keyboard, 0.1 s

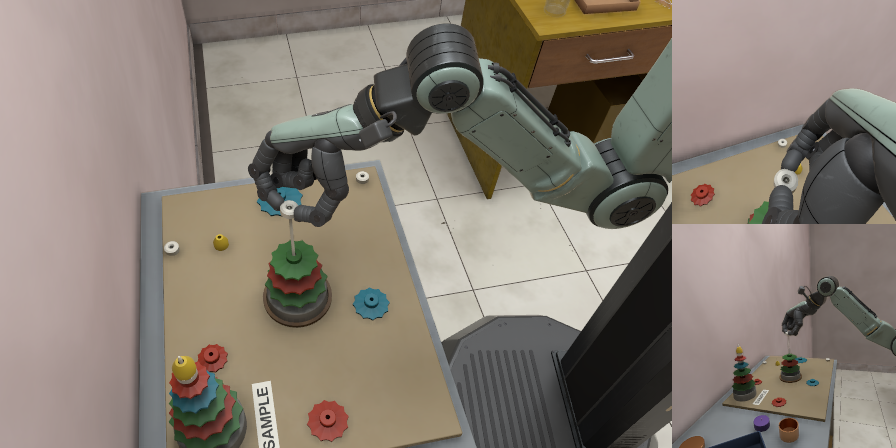R -58 570 462, -25 89 -37, -83 0 56, 7, tips 22 37 129, 24 72 131, 8 54 76, -14 52 67. Camera 782, 0 79 62, 100 0 0

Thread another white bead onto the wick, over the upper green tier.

> f11 x7
